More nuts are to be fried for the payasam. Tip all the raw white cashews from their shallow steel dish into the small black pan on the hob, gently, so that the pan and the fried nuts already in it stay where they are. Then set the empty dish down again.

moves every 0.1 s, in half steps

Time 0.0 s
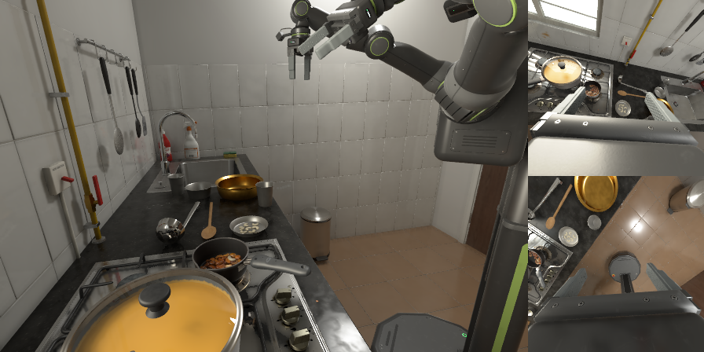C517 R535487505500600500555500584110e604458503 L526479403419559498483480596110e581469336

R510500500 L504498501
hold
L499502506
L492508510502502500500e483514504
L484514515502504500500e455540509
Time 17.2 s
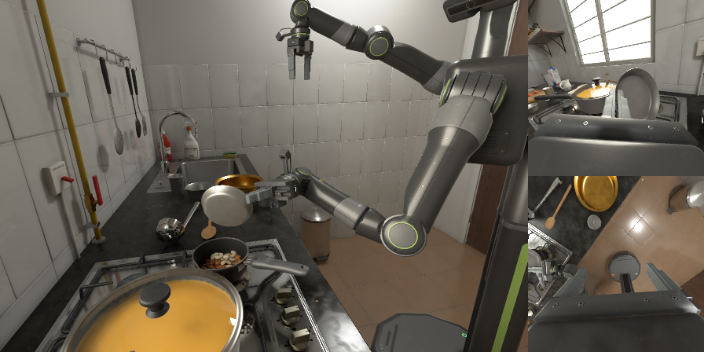C517 R535487506500600500555500584110e604458503 L490558390432495427428523566003e583580386

L507498534533512489500
L507502536533512489500
L505504536533512489500
L505508536531510488500
L506512538531510488500
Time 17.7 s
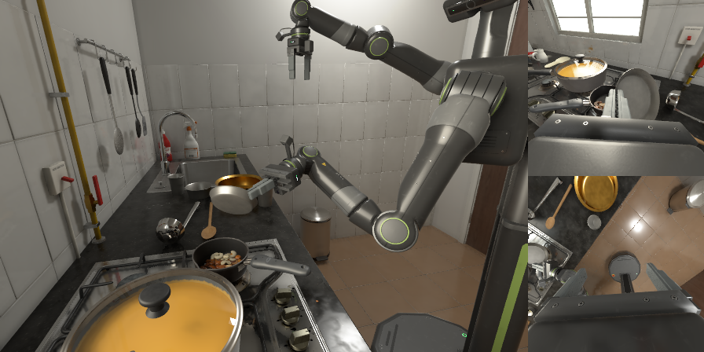C517 R535487505500600500554500584110e604458503 L491560401425527440439506579003e579579388

L506514540533512491500
L506518540533512491500
L506522540533512489500
L505524542533512489500
L505528542533512489500
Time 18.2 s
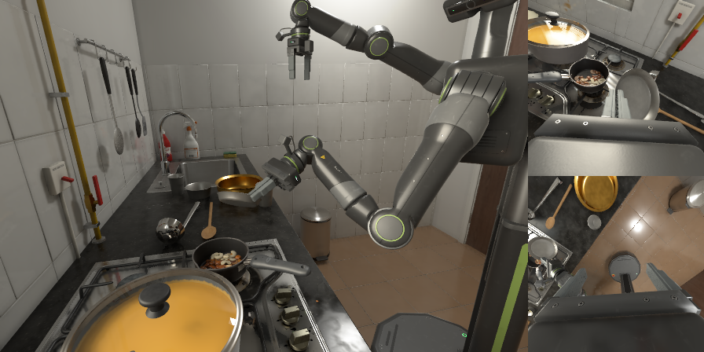C517 R535487505500600500554500584110e604458503 L491565411423549458447489584003e576577388

L507534544533512489500
L507538544533512489500
L507544544533512489500
L505552544533514489500
L505562542533514489500
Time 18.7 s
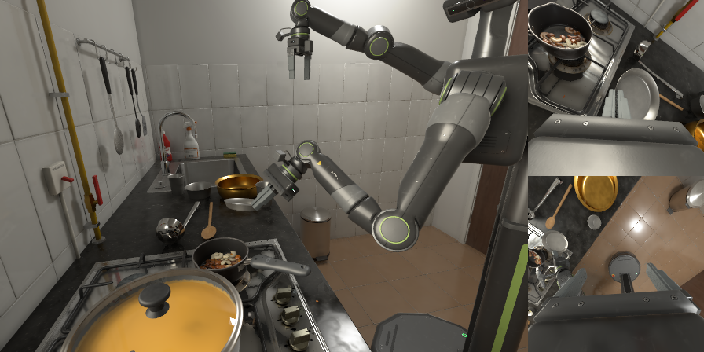C517 R535487505500600500554500584110e604458503 L492577423426566486454468583003e577576384

L506570540533512489500
L505572536529510490500
L504570528522508492500
L504560517513506497500
L504546509
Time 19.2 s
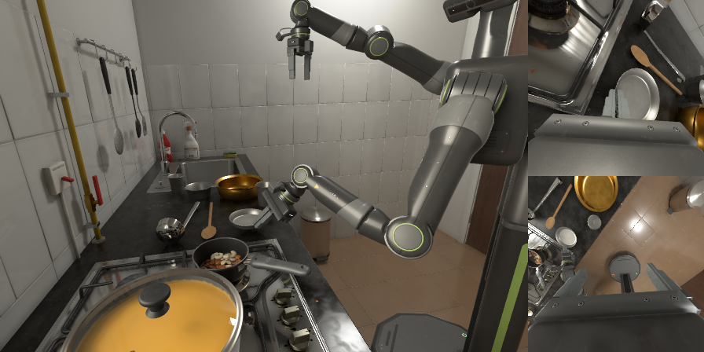C517 R535487505500600500554500584110e604458503 L493598431432573508458452577003e583579382

L503532505
L504524501500500500500
L504514501
L504508501
hold
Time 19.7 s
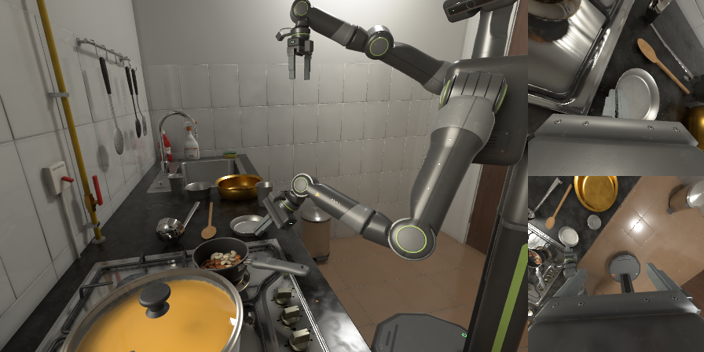C517 R535487505500600500555500584110e604458503 L493603432432573508458452577003e586581383

hold
hold
L502496500500500500513
hold
L502498500
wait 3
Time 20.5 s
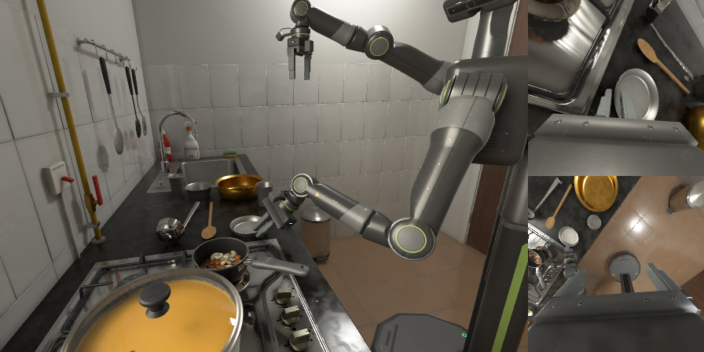C517 R535487505500600500554500584110e604458503 L493604432432573508458452577016e586581384

L508494500
L515484499
L525468497500500500540
L538452496500500500540
L546436494500500500540
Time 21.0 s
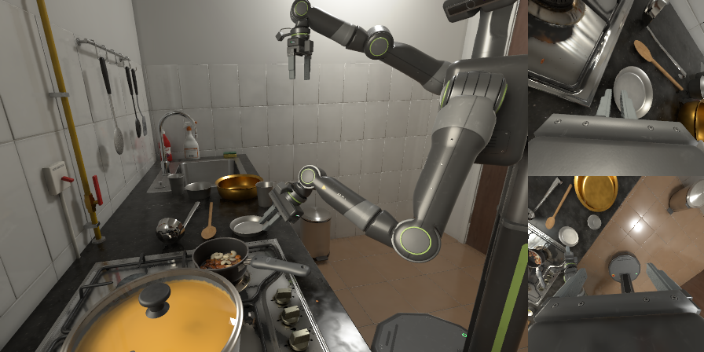C517 R535487505500600500554500584110e604458503 L499596431432573508458452577016e587581381

L551424493500500500540
L548422494500500500540
L544426495500500500540
L533440497500500500540
L521458498500500500540
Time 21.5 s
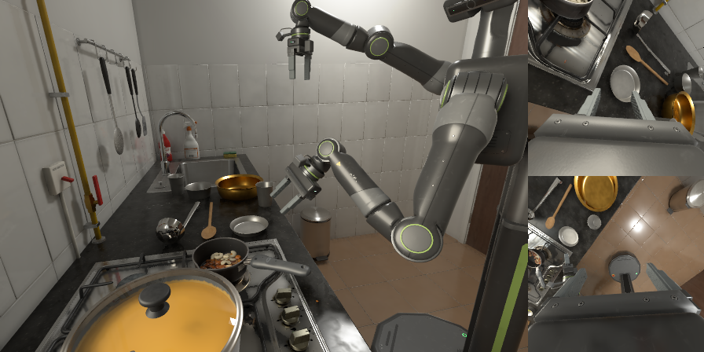C517 R535487505500600500554500584110e604459503 L510577429432573509458452577059e584577375

L510476500500500500540
L506490501500500500540
L504496501500500500529
hold
hold
hold
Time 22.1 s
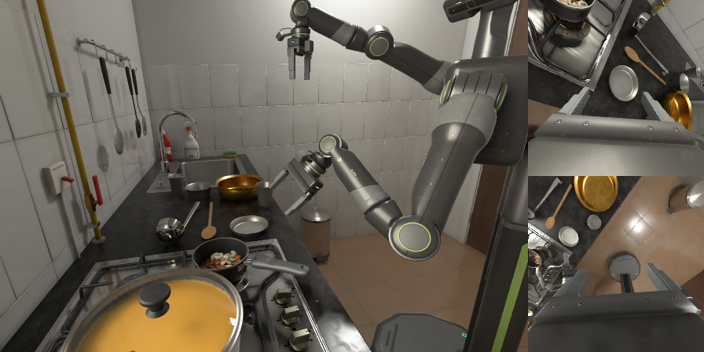C517 R535487505500600500554500584110e604459503 L510576429432573509458452577096e582576375

hold
hold
hold
hold
hold
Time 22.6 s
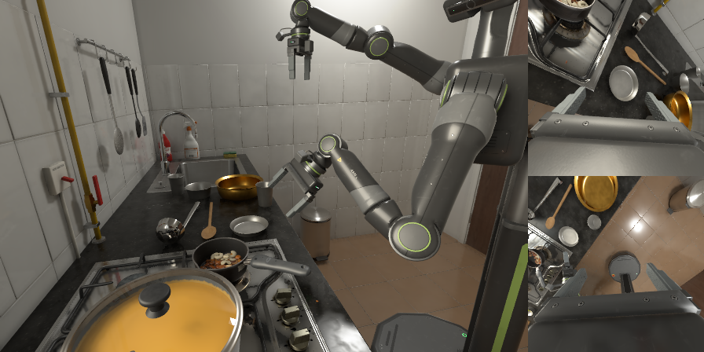C517 R535487505500600500554500584110e604459503 L510576429432573509458452577110e582576375

hold
hold
hold
hold
hold
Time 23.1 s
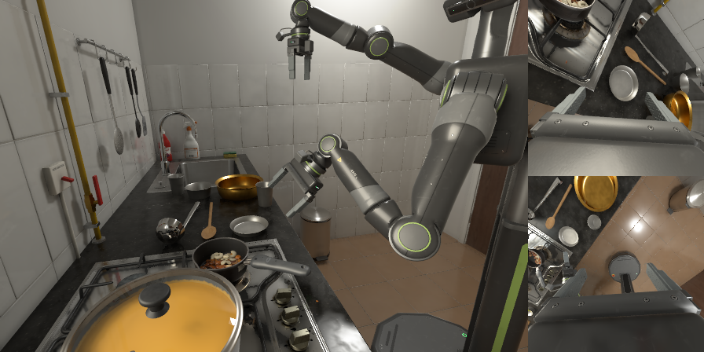C517 R535487505500600500554500584110e604459503 L510576429432573509458452577110e582576375

done
